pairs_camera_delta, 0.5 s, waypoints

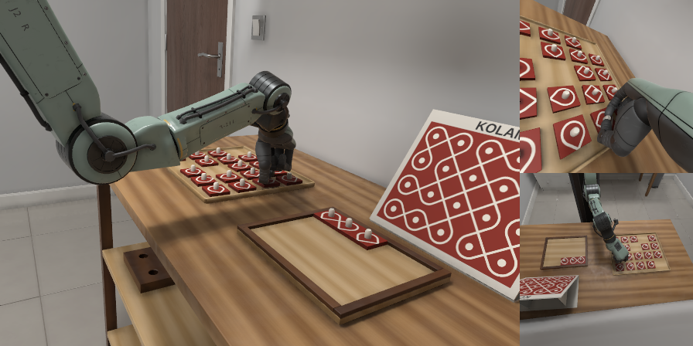R 20 23 987, -7 95 31, 30 -28 91, 0, tips 22 42 128, 25 68 130, 8 53 79, -13 49 71. Base. Camera 340, 7 -95 -31

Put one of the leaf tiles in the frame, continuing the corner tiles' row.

position x=+14 y=-26 z=-29 rotation rx=-0.4 ry=+6.6 rz=+2.0 thumb thumb_x=+0 thumb_y=+5 thumb_z=-1 index index_x=+0 index_y=-4 index_z=-2 middle middle_x=+0 middle_y=+1 middle_z=-4 ring ring_x=+0 ring_y=+1 ring_z=-3
